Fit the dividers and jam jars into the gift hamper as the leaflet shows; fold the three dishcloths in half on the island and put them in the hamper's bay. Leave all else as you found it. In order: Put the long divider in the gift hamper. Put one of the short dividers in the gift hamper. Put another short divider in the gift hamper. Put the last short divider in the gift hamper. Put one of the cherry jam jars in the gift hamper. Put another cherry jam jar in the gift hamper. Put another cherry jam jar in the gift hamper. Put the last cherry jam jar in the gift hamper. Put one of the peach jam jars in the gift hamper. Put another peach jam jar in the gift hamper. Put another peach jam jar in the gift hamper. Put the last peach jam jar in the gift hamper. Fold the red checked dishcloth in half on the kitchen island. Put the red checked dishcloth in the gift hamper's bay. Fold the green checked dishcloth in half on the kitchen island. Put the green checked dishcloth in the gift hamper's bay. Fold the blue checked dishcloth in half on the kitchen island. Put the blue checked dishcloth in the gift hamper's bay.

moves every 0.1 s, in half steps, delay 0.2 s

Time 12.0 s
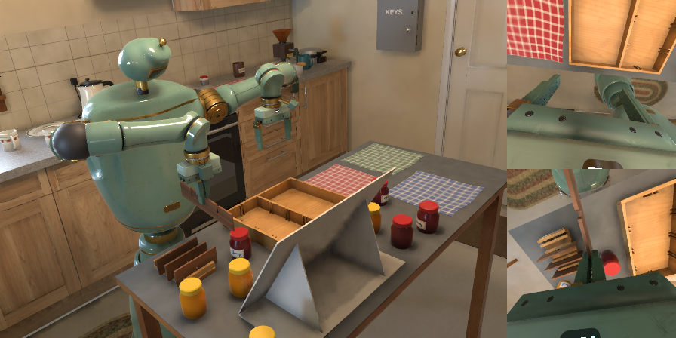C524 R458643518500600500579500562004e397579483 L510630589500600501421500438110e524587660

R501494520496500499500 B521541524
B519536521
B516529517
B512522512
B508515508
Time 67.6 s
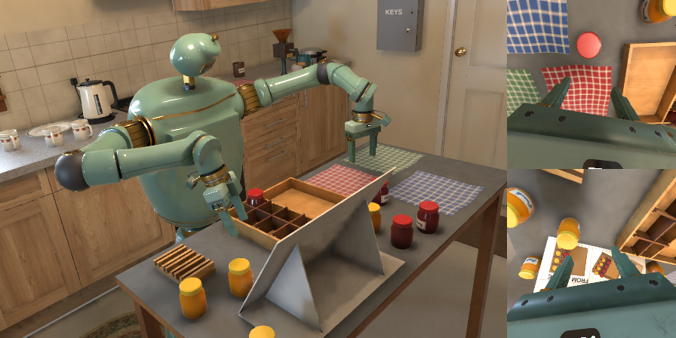C524 R476644476533594488528503596070e384593474 L577647573500600501411500454075e556586645

R491502410496510486500 L532520471500508498500
R491502412496510486500 L525526476
R489500411496510484500 L519534481498504498500
R489500411496510484500 L514540488e504518457
R489500413496510486500 L507546493e503522463
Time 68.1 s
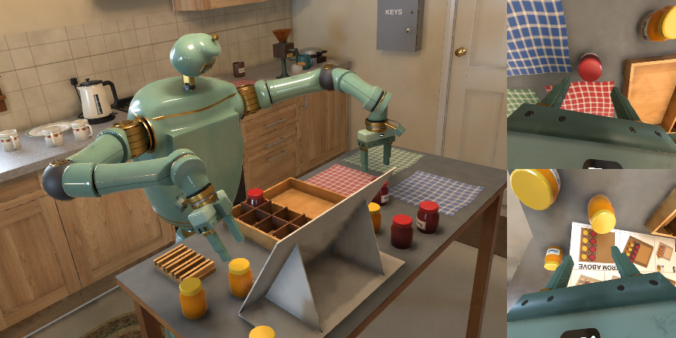C524 R473644452542589482537502593070e376598475 L585653565500600500408500460075e558589635

R489500413496508486500 L504544497
R489500417496508486500 L500540500
R492500436496508488500 L498530502
R496500458497506492500 L498518502500500500500
R499498480 L498508502
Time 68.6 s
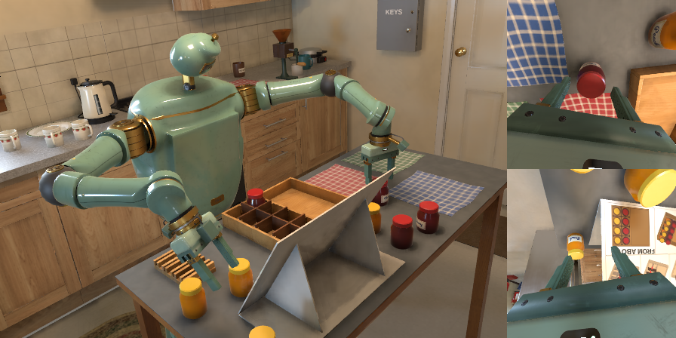C524 R470645430550583476544500590070e375602475 L586664564500600500408500460075e558594632

hold
hold
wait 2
L497500505
L495500507
hold
